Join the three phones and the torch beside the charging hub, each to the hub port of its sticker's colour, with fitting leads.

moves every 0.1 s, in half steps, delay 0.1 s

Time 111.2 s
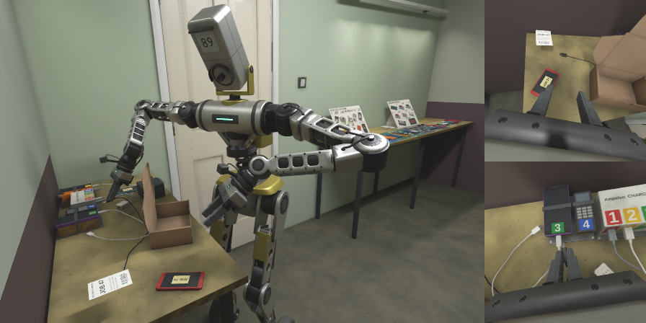C517 R359613494453581466441500581009e382528573 L469595414425564483477500597046e581549413

R462530537494514508500
R467534509498508505500e492524496
R477532495e491534493
R488518491e494522494
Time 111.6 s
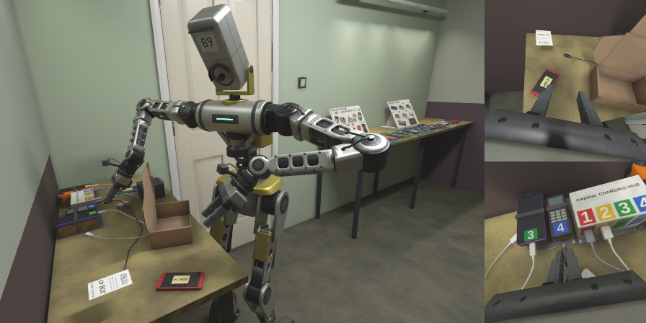C517 R352619498447578467447500585009e382530573 L469595414425564483477500597046e581549413

hold
hold
hold
hold
R497498499501500497500
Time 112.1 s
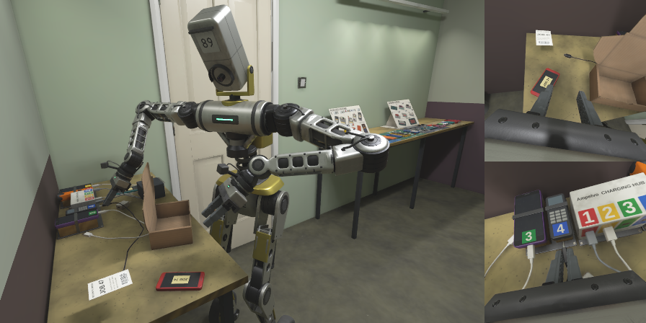C517 R351620497447578467447500585009e381533572 L469595414425564483477500597046e581549413

R492498496
R490500495
R492500496
R494500496
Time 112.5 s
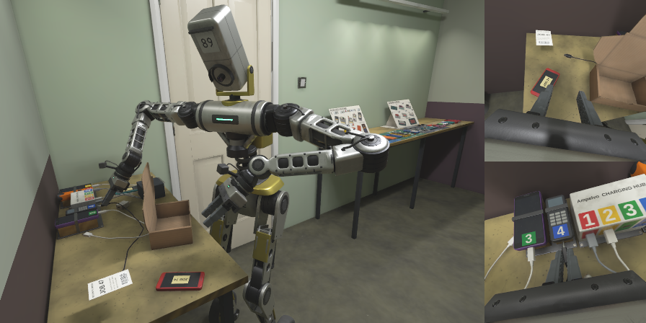C517 R350620497448579467447500585009e381533572 L469595414425564483477500597046e581549413

R492500494
R489498493
R489498493
R487498492
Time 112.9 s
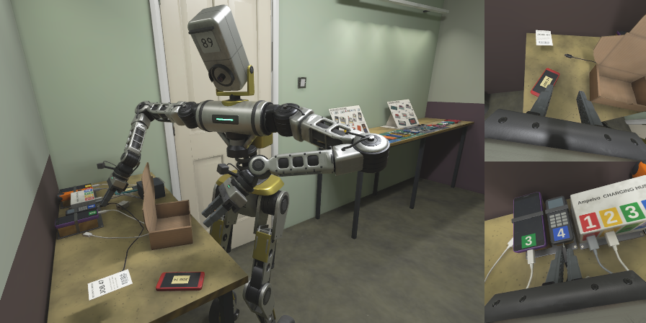C517 R349620496449579468447500585009e381533572 L469595414425564483477500597046e581549413

R484498491
R481498490
R481498490498500505500
R476500487496500506500
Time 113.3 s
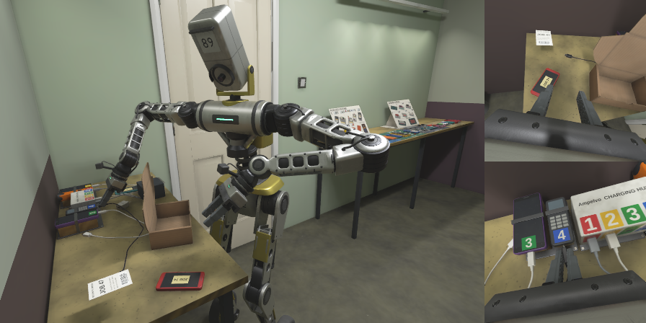C517 R348620496449580468447500585009e380534571 L469595414425564483477500597046e581549413

R474498486496500506500
R471498483496500508500
R465498480
R465498480494500508500
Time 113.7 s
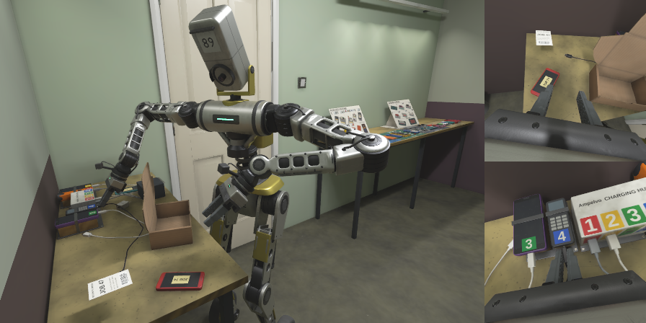C517 R348620495448579468447500585009e380534571 L470595415425564483477500597046e581549413

R465498480
R463498479494500508500
R497504497500500500500
hold
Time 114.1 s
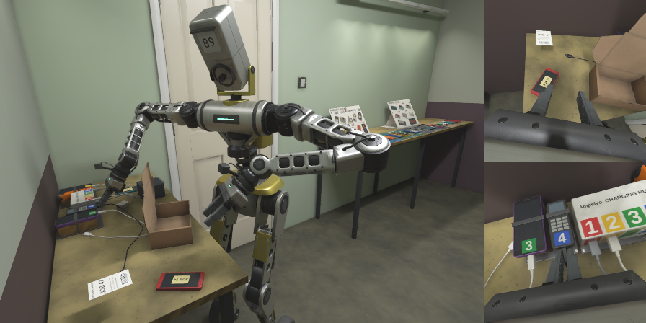C517 R347620495448579467447500585009e380534570 L470595415425564483477500597046e581549413

hold
hold
R494504496
hold
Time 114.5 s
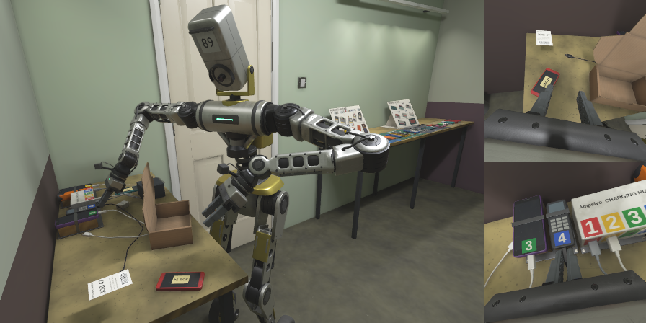C517 R347620495448579467447500585009e380534571 L469595414425564483477500597046e581549413

hold
R497504497
R499504498
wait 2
R500500500
hold
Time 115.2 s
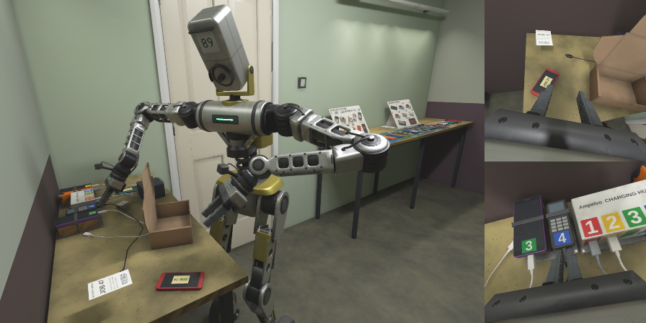C517 R347620495448579467447500585009e380534571 L469595414425564483477500597046e581549413

hold
hold
R500500500500500500511
hold
hold
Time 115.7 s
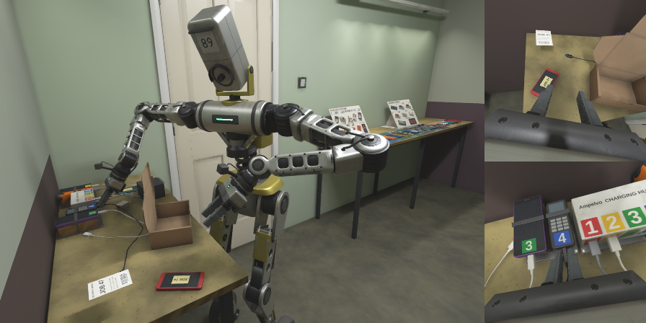C517 R347620495448579467447500585020e380534571 L469595414425564483477500597046e581549413

hold
R500498500
R508482506
R513464508500502500504
R504456486500518500500
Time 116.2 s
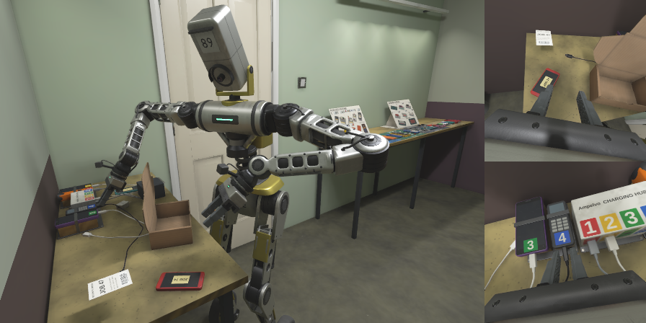C517 R348617496448579467447500585020e381533572 L469595414425564483477500597046e581549413

R485456459499536503503
R476474432499548503500
R477490417499556503500
R496500404499558504500
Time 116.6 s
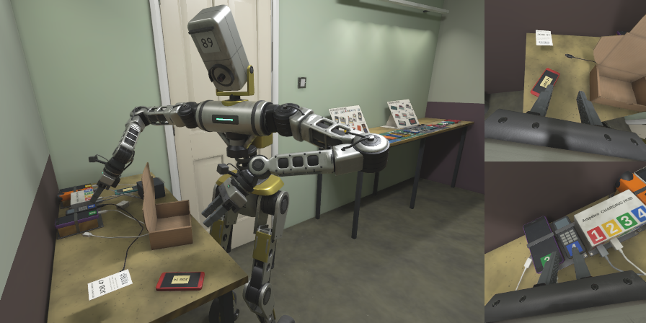C517 R345610485440578483473501596027e377538565 L469595414425564483477500597046e581549413

R515504399500558506500
R531516406502554512500e496568338
R537530419503548516500e514554347
R532530440503536516500e521532380
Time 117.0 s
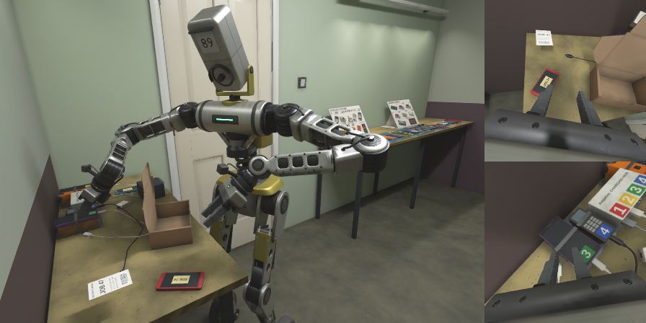C517 R349613464434574511516500599027e371555532 L469595414425564483477500597046e581549413

R523524462502524512500e519512417
R513514483500512506500e511502458
hold
hold
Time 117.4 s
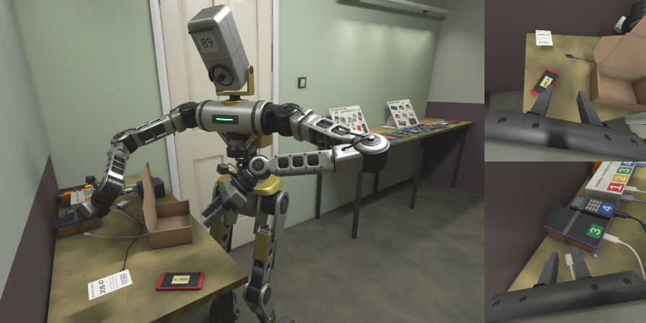C517 R353617457431569523532500595027e375559512 L469595414425564483477500597046e581549413

R497520499500496500500e499498498
R496540499500494500500e501500496
R496546501502494499500e503506497
R499542503500496500500
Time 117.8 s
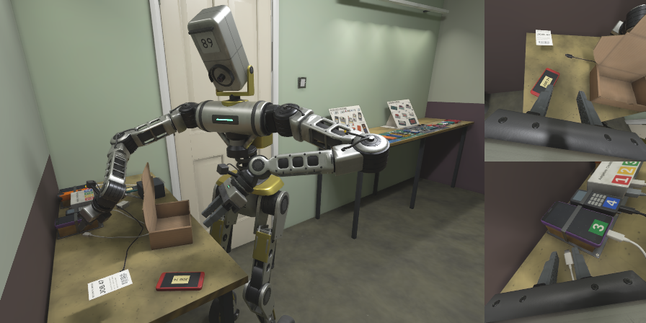C517 R352622457430568521529500596027e375559512 L469595414425564483477500597046e581549413

R500538500
R500530500500498500500
R500516500
R500504500
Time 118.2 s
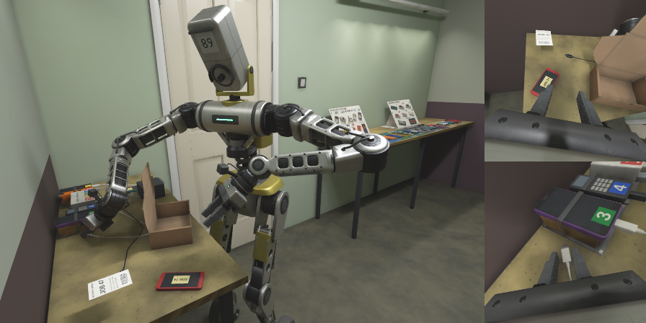C517 R352630457430568520527500596027e377562511 L469595414425564483477500597046e581549413

hold
R500500500500500500473
hold
hold
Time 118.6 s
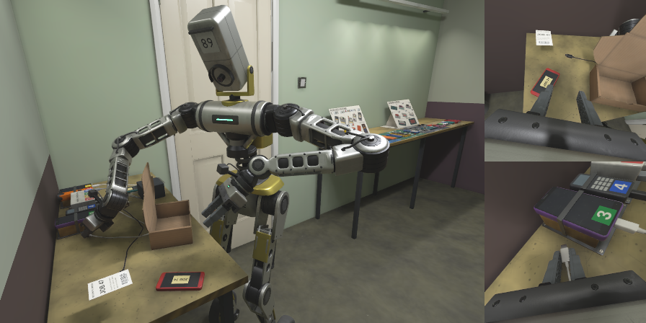C517 R352630457430568520527500596015e377562511 L469595414425564483477500597046e581549413

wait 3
R508478497
R517452494499500498500
R525434498497496492500
R530430506497492484500
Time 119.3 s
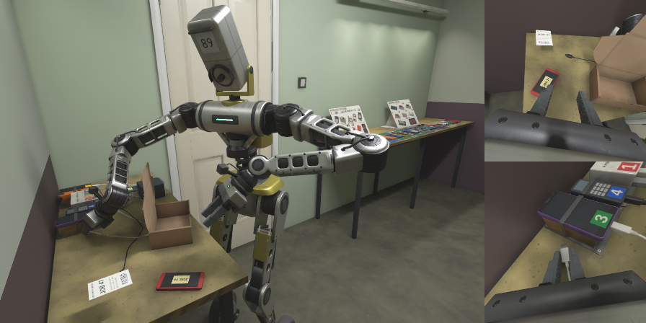C517 R354625457430569519527500596015e376560511 L469595414425564483477500597046e581549413

R533444520495484468500
R535462532493474456500
R532474544493468451500
R528478556497464455500
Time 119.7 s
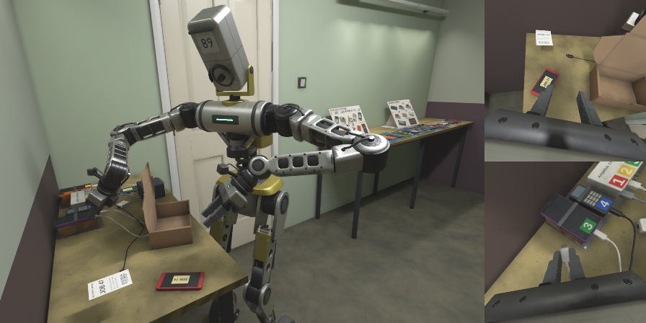C517 R361613461445583508514500599015e371552524 L469595414425564483477500597046e581549413

R521482571499458462500
R512486587503452471500
R497494601504446486500
R487500608501442497500
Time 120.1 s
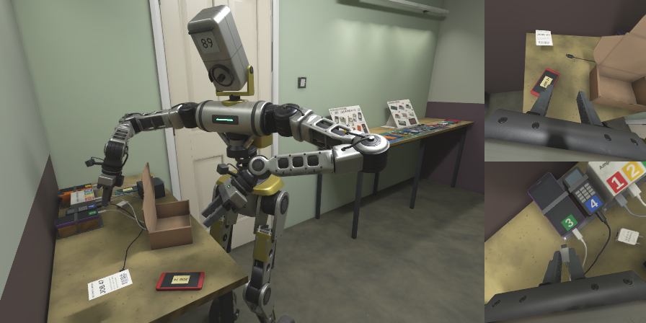C517 R366608476471595495482500598015e371543549 L469595414425564483477500597046e581549413

R480502611498444505500
R471504610493450511500
R461506601489462517500e579442593
R451508589485476522500e574456571
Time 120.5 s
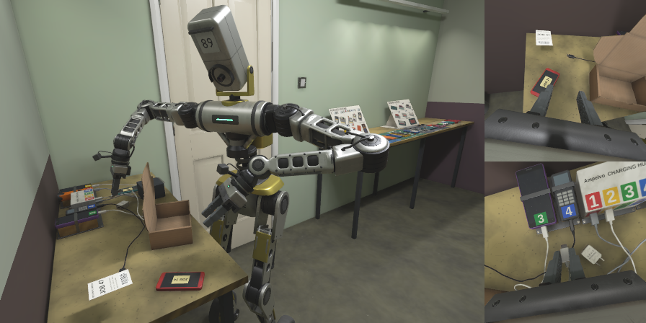C517 R362609500473594481444501583015e385529577 L469595414425564483477500597046e581549413

R439510574480492528500
R432510565477504531500
R433510556477514531500
R436514546477518530500
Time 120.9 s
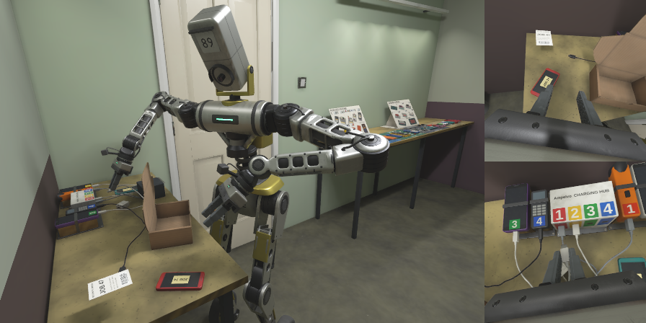C517 R349611517457584466437499578015e398523589 L469595414425564483477500597046e581549413

R444522528481514524500e531580527
R453530512489510517500e519580512 Le501504502
R465532497e501564497
R478530491e490540491
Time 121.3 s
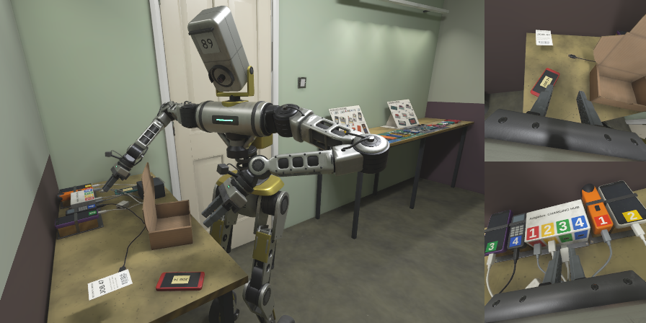C517 R335617524439568461446500584015e404541594 L469595414425564483477500597046e581549414

R489518493
hold
hold
hold
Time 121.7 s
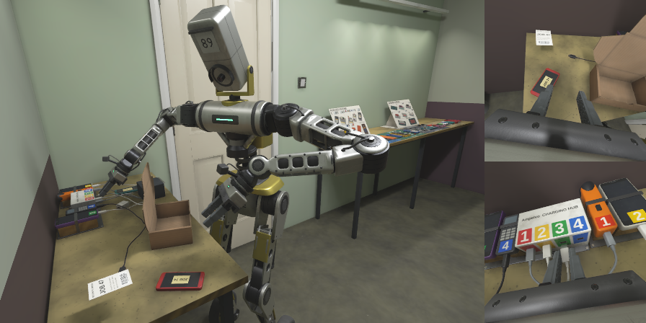C517 R333620523439569461446500584015e403543593 L469595414425564483477500597046e581550414

R499500498
R496500495
R494500494499500503500e501516497
R492502494e504520499
R492502496e499510498
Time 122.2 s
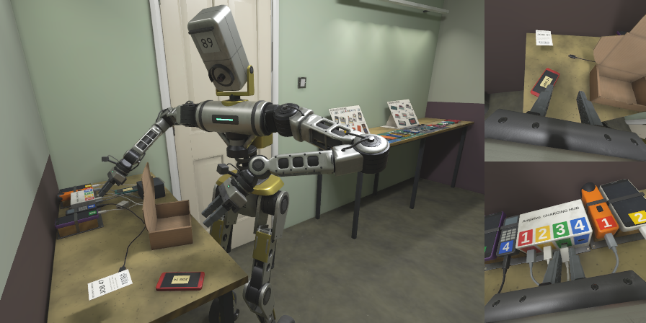C517 R332620522438568461446500584015e403544593 L469595414425564483477500597046e581550414

R494500496e494502496
R492500494e494502496
R489500493500500500500e492502494
R487500494
